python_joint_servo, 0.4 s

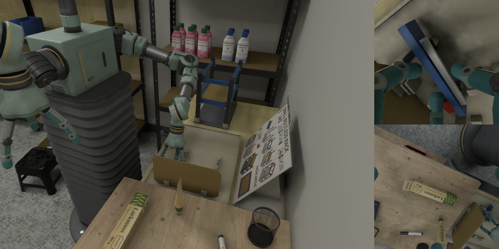R joints 139 82 -105 118 -134 155 64, 308 -439 417, 0 0 -100, 0 100 0, 142, tips 0 -82 147, 71 41 147, -71 41 147. L joints 76 16 -108 93 -121 61 160, 464 -29 47, 3 -29 -96, -9 95 -29, 41, tips 0 29 147, 24 -14 147, -24 -14 147. Torso joints 498. Base. Camera 798 -715 781, -31 77 -57, 92 39 3
right.servo_j([2.420, 1.436, -1.839, 2.066, -2.332, 2.705, 1.121])
right.gripper.move(0.142)
right.move_thumb(0.000, -0.082, 0.147)
right.move_index(0.071, 0.041, 0.147)
right.move_middle(-0.071, 0.041, 0.147)
left.servo_j([1.333, 0.285, -1.885, 1.623, -2.108, 1.068, 2.792])
left.gripper.move(0.041)
left.move_thumb(0.000, 0.029, 0.147)
left.move_index(0.024, -0.014, 0.147)
left.move_middle(-0.024, -0.014, 0.147)
torso.move(0.498)
base.move(0.000, 0.000, 0.000)

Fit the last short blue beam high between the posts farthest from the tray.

right.servo_j([2.419, 1.435, -1.841, 2.061, -2.333, 2.703, 1.118])
left.servo_j([1.319, 0.275, -1.889, 1.601, -2.110, 1.058, 2.789])
left.gripper.move(0.035)
left.move_thumb(0.000, 0.024, 0.147)
left.move_index(0.020, -0.011, 0.147)
left.move_middle(-0.020, -0.011, 0.147)
